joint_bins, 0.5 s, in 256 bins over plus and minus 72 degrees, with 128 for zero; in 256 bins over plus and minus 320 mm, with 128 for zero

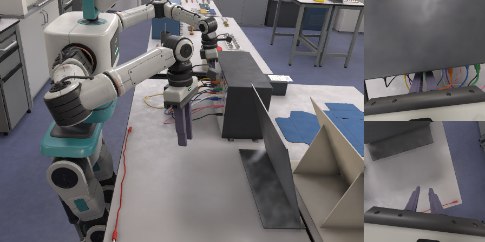R joints 120 79 -100 115 -83 102 -120, 389 -399 1073, 13 -6 -99, -42 -91 0, 30. L joints 106 39 -104 92 93 -79 52, 546 203 996, 19 0 -98, 0 -100 0, 11. Torso joints 383. Base. Camera 322 -1236 1593, 6 87 -48, 100 -3 5

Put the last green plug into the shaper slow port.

128 129 128 129 128 128 128 59 129 131 128 135 127 127 132 0 128 128 128 128
